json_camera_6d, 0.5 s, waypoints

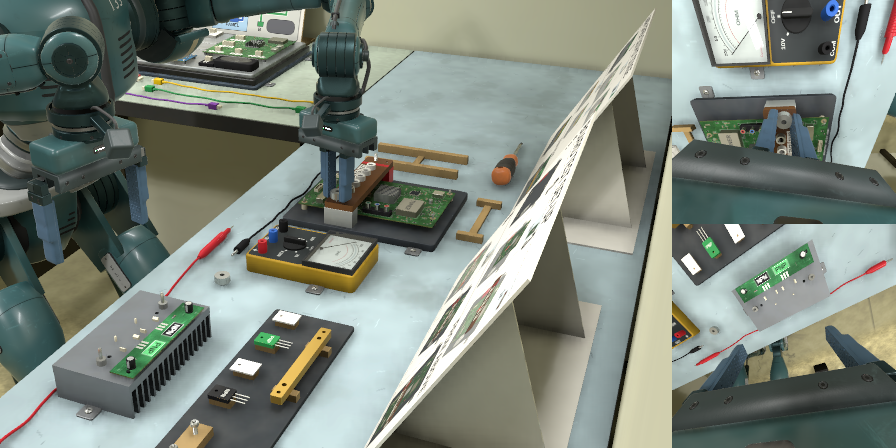R -270 8 979, 0 89 46, -61 36 -71, 110. L 2 -50 1297, 0 89 46, -79 -28 54, 19. Base. Camera 1413, 0 -89 -46
{"right": {"position": [-0.270, 0.008, 0.979], "rotation": [0.796, 0.275, -0.539, -0.606, 0.363, -0.708], "gripper": 0.110}, "left": {"position": [0.002, -0.050, 1.297], "rotation": [-0.611, 0.359, -0.706, -0.792, -0.280, 0.543], "gripper": 0.019}, "base": [0.000, 0.000, 0.000]}

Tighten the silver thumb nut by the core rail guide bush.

{"right": {"position": [-0.270, 0.008, 0.979], "rotation": [0.796, 0.276, -0.539, -0.606, 0.363, -0.708], "gripper": 0.110}, "left": {"position": [0.003, -0.050, 1.297], "rotation": [-0.976, -0.103, 0.193, 0.219, -0.445, 0.868], "gripper": 0.000}, "base": [0.000, 0.000, 0.000]}
